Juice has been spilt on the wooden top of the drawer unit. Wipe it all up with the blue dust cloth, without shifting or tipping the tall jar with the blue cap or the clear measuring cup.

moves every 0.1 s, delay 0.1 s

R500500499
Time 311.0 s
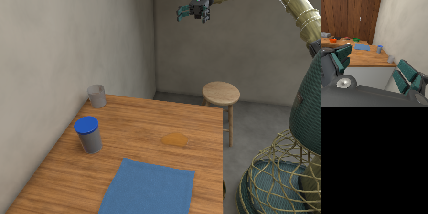C540 R533589514456511411411508545112e671579607

Re500495498
Re501487496
Re501482494
Re501479492
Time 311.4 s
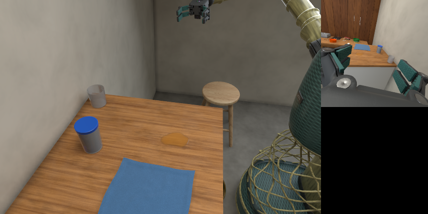C540 R533589514456510411411509545112e671574606

Re500478491
Re500478491
Re500477490
Re500477489
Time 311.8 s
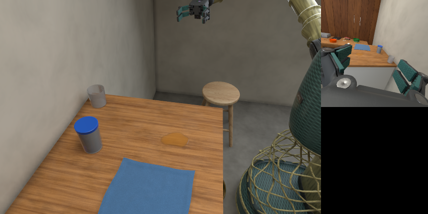C540 R533589514456510411411508545112e671564602

Re499477488
Re498477488
R500500499e498475486
Re497474485
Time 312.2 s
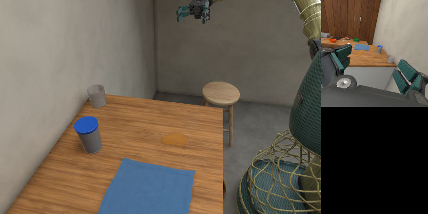C540 R533589514456510411411508545112e671554596

R500500498e496476485
R496500487501501499500e493486490
R490501474502502499500e486493492
R486502462503502499500e479490489
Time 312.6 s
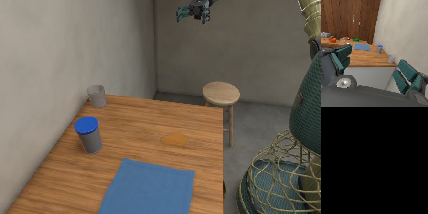C540 R531590508455512412412509547112e667547591

R484502453504503498500e474486485
R483503448503503498500
R483504447503503498500
R483505448503504498500
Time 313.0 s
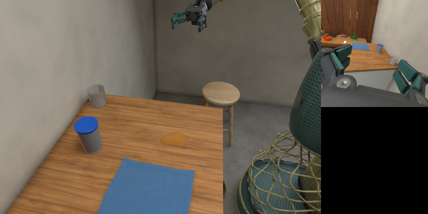C540 R524591487452518414414509550112e654542584

R485506448504504498500
R486507447504503498500
R485507447503503498500
R485508449503504498500
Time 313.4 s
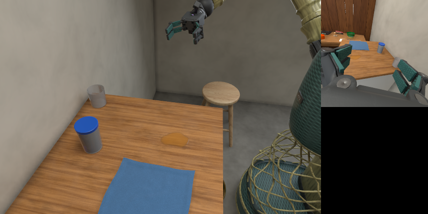C540 R517594464448524418417509555112e639539575

R486508449503504499500
R486508448503503499500
R486510448503503498500
R486510448503504498500
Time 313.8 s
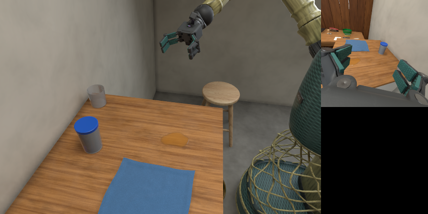C540 R511598441445530422420508559112e621544568

R487510449503504499500
R487511450503503499500
R487511449503503499500
R488512447503503499500
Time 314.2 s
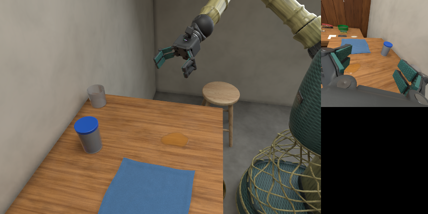C540 R505604418442536427423507564112e601557560

R487513449503504498500
R487514450503504498500
R488514449503503499500
R488515449503504499500
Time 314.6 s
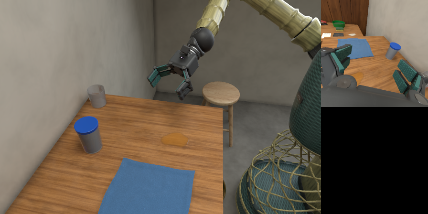C540 R500610396440541431427506568112e585562542

R488516449503504499500
R489517449503504498500
R489518450503503498500
R489519451503503499500
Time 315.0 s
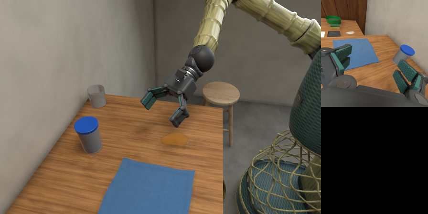C540 R495618374438547437430504571112e574565519

R489520452503504499500
R490520454503504499500
R491519456503503499500
R492519460502503499500
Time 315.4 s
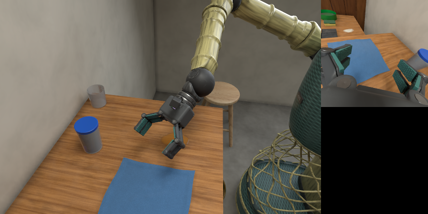C540 R491627353437551442433502575112e568568496

R492520463502503499500e491517459
R493521466502503499500e491521462
R493521469502503499500e494518463
R494519472502502499500e496515465
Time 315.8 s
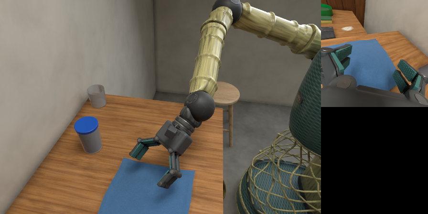C540 R487637336436555447437501578112e564576478

R496518476502502499500
R497516481501502500500
R497513486501502500500
R498507493
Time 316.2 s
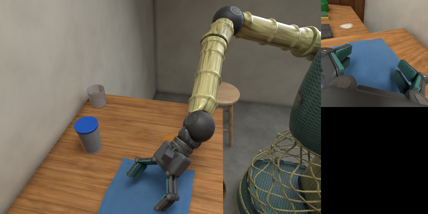C540 R486644329435557449439500579112e564581467

R500502498
hold
hold
hold
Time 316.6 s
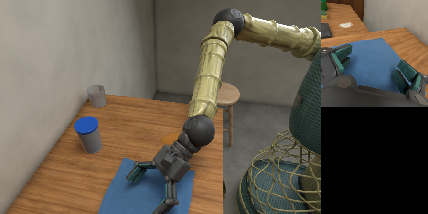C540 R486644329435557450439500579112e564581467

R500502500
R500504500
R500505500
R500505500
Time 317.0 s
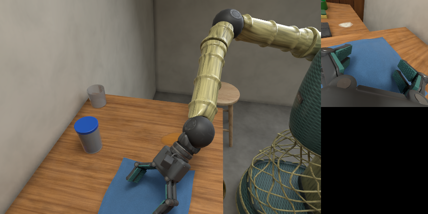C540 R486646329435557450439500579112e563582467

R501506500
R500506500
R500506500
R500505500
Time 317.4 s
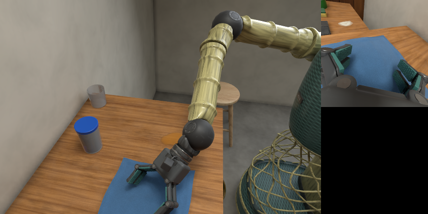C540 R486648329435556450439500579112e563584466

R501505500
R500506500
R500500500
hold
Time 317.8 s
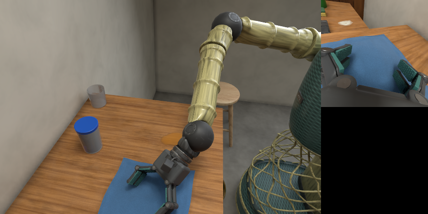C540 R486649329435556450439500579112e563584466

hold
hold
hold
hold
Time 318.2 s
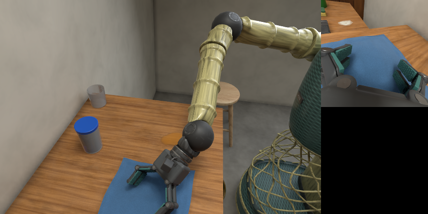C540 R486649329435557450439500579112e563584466

R500500500500500500466
R500501500
hold
hold
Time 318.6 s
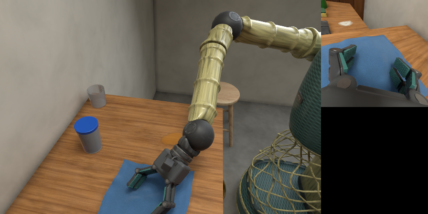C540 R486647329435556449439500579078e563584467

hold
R499506499
R499505499501500500490
R499504499501500500490
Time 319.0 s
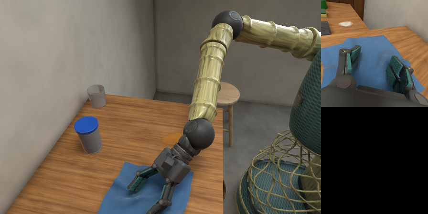C540 R486647329435556450439500579078e563583467

R498503499500500500490
R498504499500500500490
R499504499501500500490
R499504499501500500490
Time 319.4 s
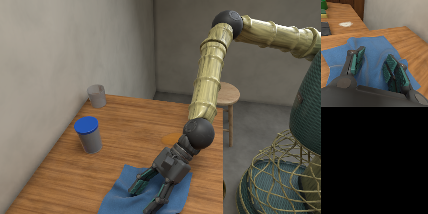C540 R486647329434556449439500579059e563583467

R499504499500500499490
R499504500500500499490
R499503500501500500490
R500503499501500500490
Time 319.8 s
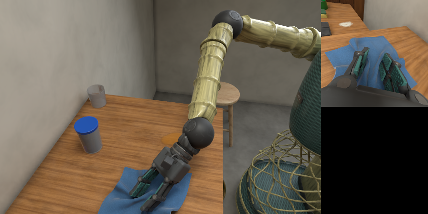C540 R486647329435556449439500579040e563583467

R500503499500500500490
R499503499500500500490
R499503499500500500490
R500503499500500499490
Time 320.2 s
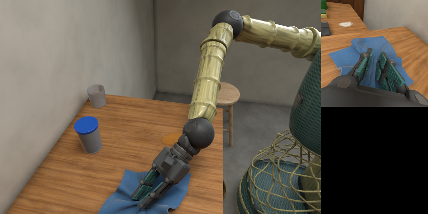C540 R486647329434556449439500579020e563583467

R500503499500500499490
R500502500501500500494
R500502500501500500494
hold
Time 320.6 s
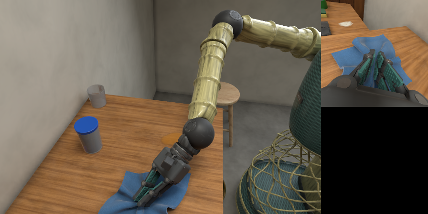C540 R486647329435557450439500579009e563583467

hold
R500503499
hold
hold
